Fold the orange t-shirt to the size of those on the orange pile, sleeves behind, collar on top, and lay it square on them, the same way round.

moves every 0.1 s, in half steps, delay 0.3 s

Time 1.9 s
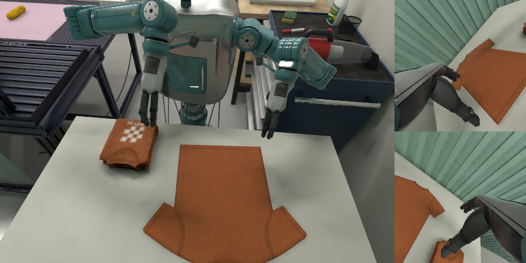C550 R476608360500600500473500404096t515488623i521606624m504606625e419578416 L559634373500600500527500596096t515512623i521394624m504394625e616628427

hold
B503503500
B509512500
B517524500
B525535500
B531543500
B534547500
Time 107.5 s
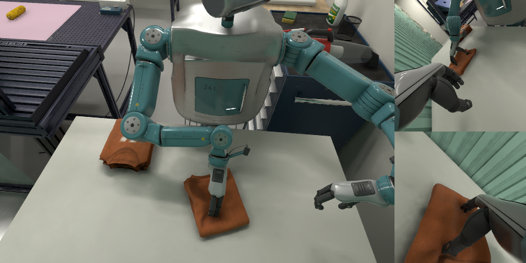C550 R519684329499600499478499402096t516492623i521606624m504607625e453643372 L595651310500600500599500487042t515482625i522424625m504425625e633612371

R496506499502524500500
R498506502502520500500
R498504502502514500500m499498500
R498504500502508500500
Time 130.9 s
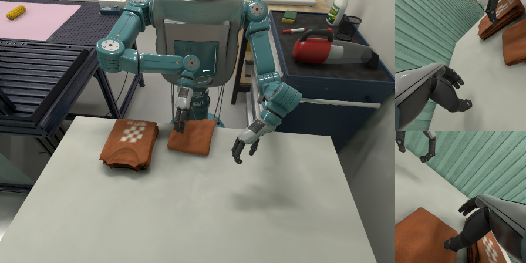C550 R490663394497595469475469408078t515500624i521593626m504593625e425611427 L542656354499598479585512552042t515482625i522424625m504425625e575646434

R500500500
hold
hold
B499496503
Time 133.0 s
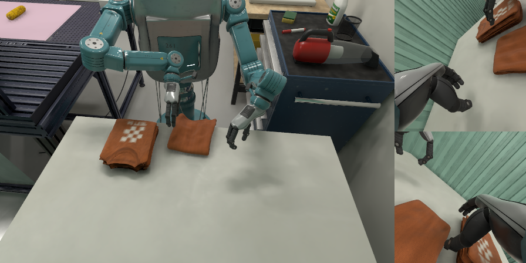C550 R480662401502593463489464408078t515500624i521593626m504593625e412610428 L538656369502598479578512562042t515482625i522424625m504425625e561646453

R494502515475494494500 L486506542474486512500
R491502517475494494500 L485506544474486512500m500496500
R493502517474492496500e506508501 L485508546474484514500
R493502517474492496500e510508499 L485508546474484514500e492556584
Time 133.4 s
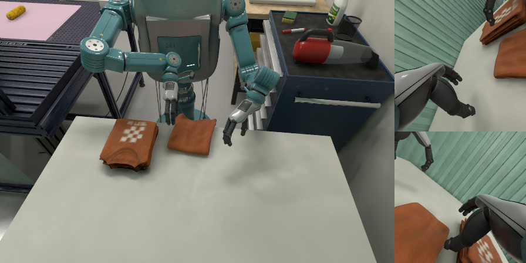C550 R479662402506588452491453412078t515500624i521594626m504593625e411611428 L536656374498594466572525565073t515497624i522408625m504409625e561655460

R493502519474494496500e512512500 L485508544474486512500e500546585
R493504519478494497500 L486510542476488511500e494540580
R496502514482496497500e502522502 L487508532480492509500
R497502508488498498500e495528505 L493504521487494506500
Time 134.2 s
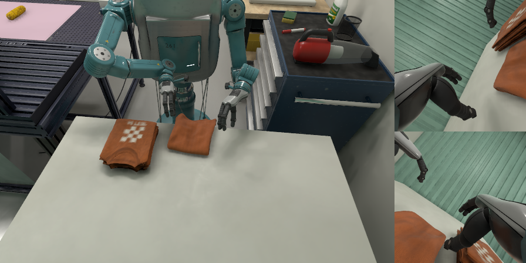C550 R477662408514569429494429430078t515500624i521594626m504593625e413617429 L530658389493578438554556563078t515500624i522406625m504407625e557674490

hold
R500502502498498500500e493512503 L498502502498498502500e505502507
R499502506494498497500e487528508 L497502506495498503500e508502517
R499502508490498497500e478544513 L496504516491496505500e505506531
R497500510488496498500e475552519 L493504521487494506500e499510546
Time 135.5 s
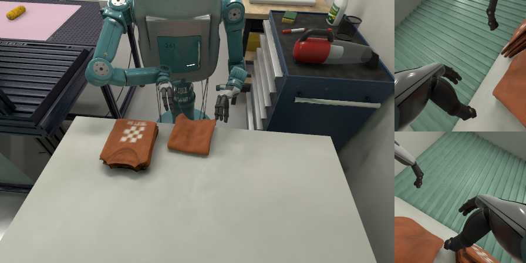C550 R476662414522552417496416446078t515500624i521594626m504593625e405635435 L526661401489561421539576553078t515500624i522406625m504407625e555678513

R496514540484492498500e490536527 L486516553485500520500
R496516540484492498500e488538529 L486520551485500520500
R497518536484492498500e485538532 L487522547485498522500
R497520534484494498500e485536534 L489522545485498522500
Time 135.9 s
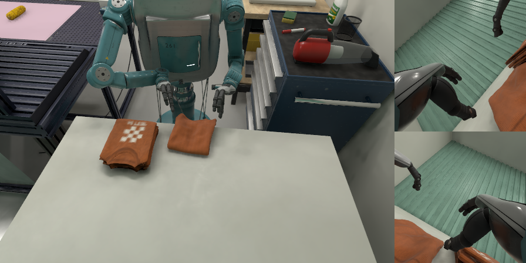C550 R475664421527542413497410456078t515500624i521594626m504593625e403642440 L523663411481550415526586544078t515500624i522406625m504407625e556676528

R497520532484492498500e487534534 L490522541485500520500
R500522526484492498500e487532532 L493524535485500520500
R501524520486494498500e492528527 L494526529485500516500
R502526514488496500500e498524526 L492530525488498510500
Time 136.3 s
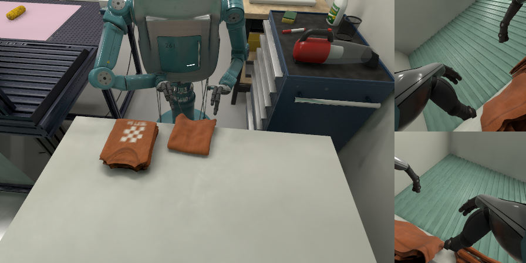C550 R474667429532531411497406466078t515500624i521594626m504593625e400650447 L520667421476537410512593535078t515500624i522406625m504407625e563671538

R504534513490496501500e498524528 L493538521489496504500
R504542511492496499500e499530534 L495544518490496501500
R505550509494496499500e500532538 L496550514492496499500
R505550507494498501500e502530539 L496550512492496499500
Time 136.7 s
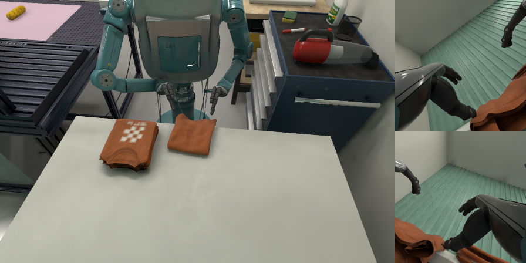C550 R474672433536523409498403475078t515500624i521594626m504593625e398656453 L519671427473526407503596526078t515500624i522406625m504407625e567669539

R503546505494498501500e503526537 L497544510494498501500
R504538503e501522535 L497538508496498501500
R504526503498498500500e500516526 L499526504498498500500
R502516502e499512518 L500518502498498500500
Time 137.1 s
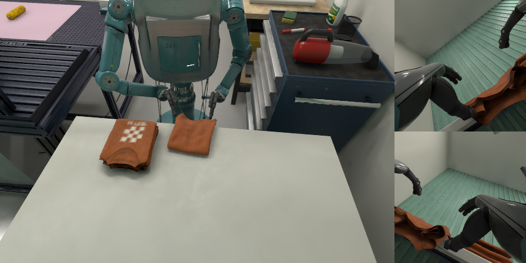C550 R476682435538517409498402481078t515500624i521594626m504593625e398663460 L518682430476519405502598519078t515500624i522406625m504407625e566671537

R500508500
hold
R500500500
L500500500
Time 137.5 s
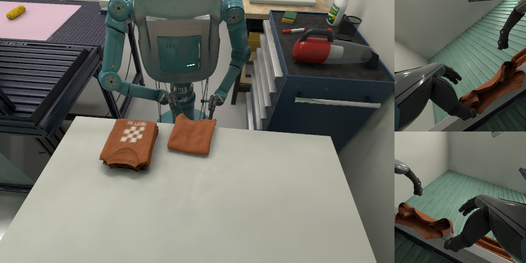C550 R476687435539515409498402483078t515500624i521594626m504593625e399666466 L518687431477517404501599517078t515500624i522406625m504407625e564672535

hold
R500502500t500495500i500505500m500505500 Lt500504500i499496500m500496500
R502502500t500490500i500510499m500511500e501504510 L500502500t500510500i499492500m500490500
R506504499e502508514 L500504498500502500500i500494501
R508506499500502500500e504510515 L500506498m500494500
R508508499i500501500e508510511 L500508498500504498500i500498500
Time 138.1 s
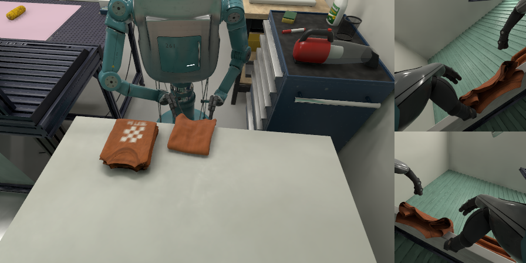C550 R476688435539515409498402483084t515497624i521597626m504596625e399667466 L518687431477517404501599517083t515502624i521404625m504404625e564672535

R509506497500502500500e511508508 L500508498
R510506498500502500500 L501508496
R510508498500502500500 L501508496500504500500
R510508498500502500500 L501506496
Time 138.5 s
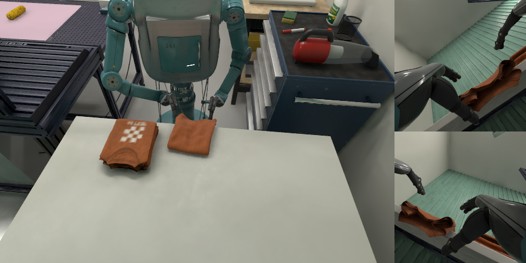C550 R478689435538515409498402483096t515490624i521604625m504604625e399668469 L518689431475517405502599517096t515510624i521398625m504397625e564672534

R510506498500502500500 L501506494500504498500
R510504498500502500500 L499506494
R509506497500502500500e508508511 L499506494500502500500
R509506495e506508513 L499504492
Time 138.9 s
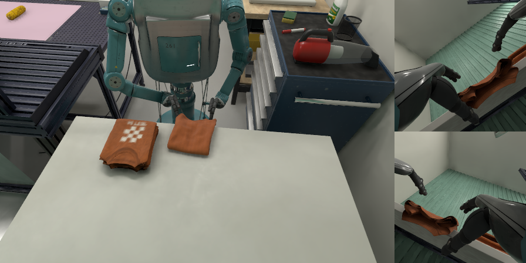C550 R480690434537515408497402483096t515490624i521603625m504604625e402670470 L518690430474517405503599517096t515510624i521397625m504397625e565672532

R507504493e505506509 L499504490
R507504491e505504505 L498504490
R507504491 L498502490
R505502491 L498502490
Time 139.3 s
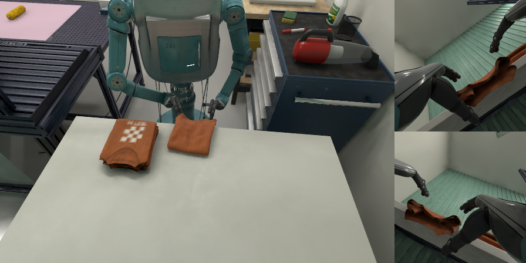C550 R482691433536515408497401483096t515490624i521603625m504604625e404671472 L518691428472517405503599517096t515510624i521397625m504397625e565673530

R503502490 L499502490
R504502488 L499504490
R504502488 L498502488
R504502488 L498502488
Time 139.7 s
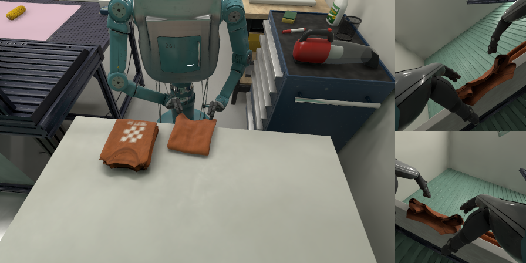C550 R483692431536515408497401483096t515490624i521603625m504604625e405672472 L517692426472517405503599517096t515510624i521397625m504397625e564674528

R504500488 L498500488
R504500488 L498500490
R501500490 L500500488
R499500490 L499502490
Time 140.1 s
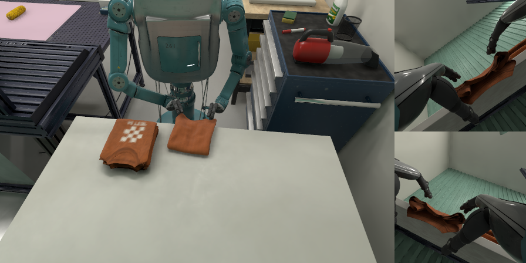C550 R484692429536515408497401483096t515490624i521603625m504604625e406671472 L517692424472517405503599517096t515510624i521397625m504397625e564674526

R500500488 L499500490
R502500488 L498500490
R502500488 L498500488
R500500488 L499500490
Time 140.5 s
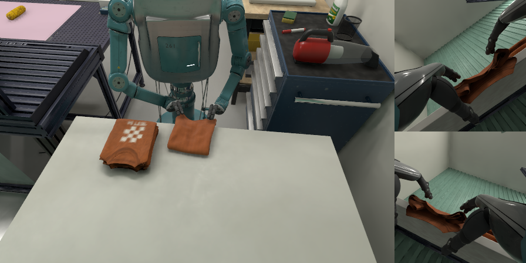C550 R484692427536515408497401483096t515490624i521603625m504604625e407671471 L517692421472517405503598517096t515510624i521397625m504397625e563675525

R500500488 L499500490
R500500488 L499498490
R500498488 L499498490
R498498490 L499498492
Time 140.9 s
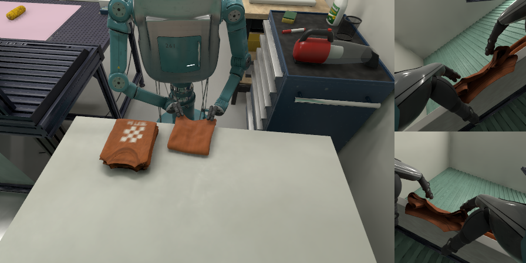C550 R484692424536515408497402483096t515490624i521603625m504604625e407671470 L516692419472517405503598517096t515510624i521397625m504397625e562675523

R498500490 L499500492
R498500490 L499500492
R499498492 L499498492
R499498494
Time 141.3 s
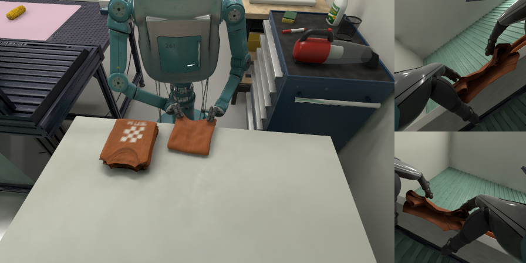C550 R484692422536515408497402483096t515490624i521603625m504604625e407670469 L516692417472517405503598517096t515510624i521397625m504397625e562676521

hold
hold
hold
L500502498
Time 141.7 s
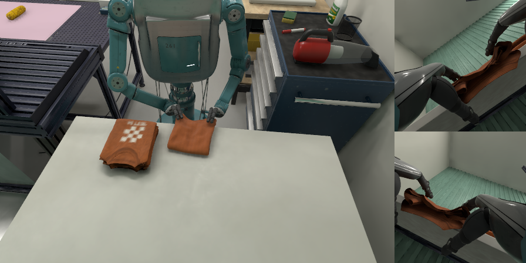C550 R484692420536515408497401483096t515490624i521603625m504604625e407670468 L516692416472517405503598517096t515510624i521397625m504397625e562676520

R500500498 L499502494
R501500496 L498502490
R501500496500500498500 L498502488
R501500496 L500502488
R501500496 L499502490
R501500496 L498502490
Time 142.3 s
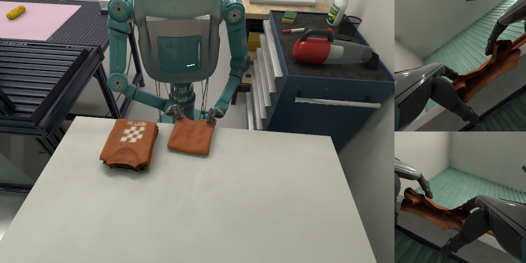C550 R484692420536515408497401483096t515490624i521603625m504604625e407670468 L516692415472517405503598517096t515510624i521397625m504397625e561676519

R501500496 L498500488
R499498496 L500498488
R499496496 L499496490
R499494496 L499494492
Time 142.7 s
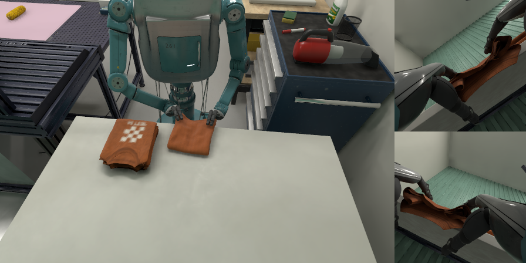C550 R484692419536515408496402483096t515490624i521603625m504604625e407670468 L516693413472517405503599517096t515510624i521397625m504397625e560677517

R501492496 L499490496
R500492498 L500488500
R500492500 L501490504
R500492500 L501490506
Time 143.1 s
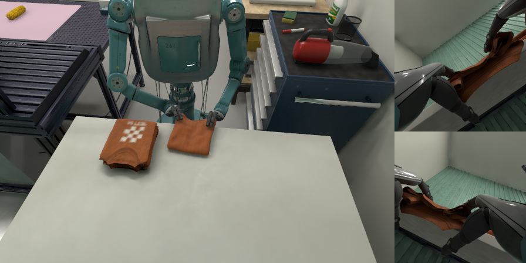C550 R484691418536515408496402483096t515490624i521603625m504604625e407669467 L515692410472517405503598517096t515510624i521397625m504397625e560677515

R500492500 L501490506
R500492502 L501490506
R500492502 L501492508
R499492504 L501492510
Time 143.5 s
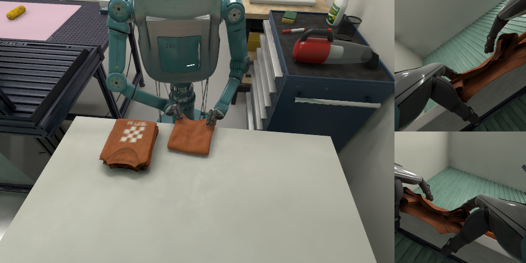C550 R484690418536515408496402483096t515490624i521603625m504604625e406669467 L515690410472517405503598517096t515510624i521397625m504397625e561677517

R499492504 L501492510
R501492504 L501492508
R501492504 L501492508
R501492506 L501492508
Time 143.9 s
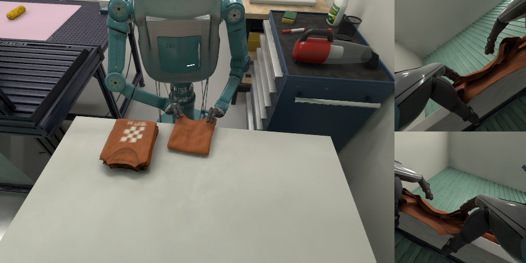C550 R484688418536515408496402483096t515490624i521603625m504604625e405669467 L516688412472517405503598517096t515510624i521397625m504397625e562676519

R499492506 L501492508
R501490506 L501492506
R501490506 L501490506
R501492506 L501492506
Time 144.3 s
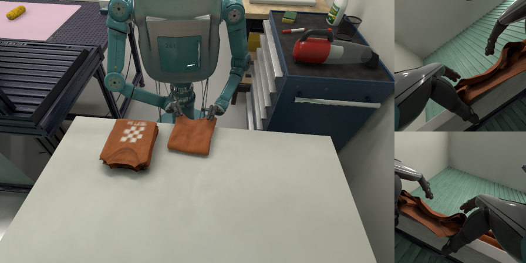C550 R484686419536515408496402483096t515490624i521603625m504604625e404668467 L516686414472517405503598517096t515510624i521397625m504397625e562676521

L501494504
hold
hold
Rt500503501i500498501m500499500 L499502504t500497501m500501500
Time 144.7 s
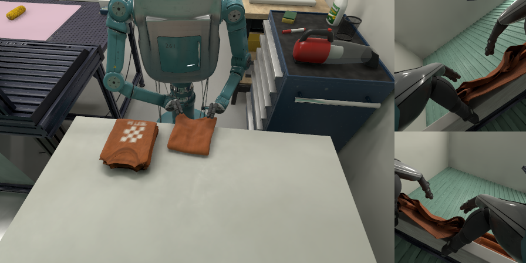C550 R484684421536515408496402483096t515490624i521603625m504604625e403668467 L516684415472517405503598517096t515510624i521397625m504397625e563675523

R500500502500500502500t500507501i500493501m500495500 L501502508t500493501i500504500m500505500
L501502510i500504500
R499500504t500504500m500495500 L501500508t500496500i500502500m500505500
R499502504t500503499i500498499m500495500 L501500510t500497500m500505500
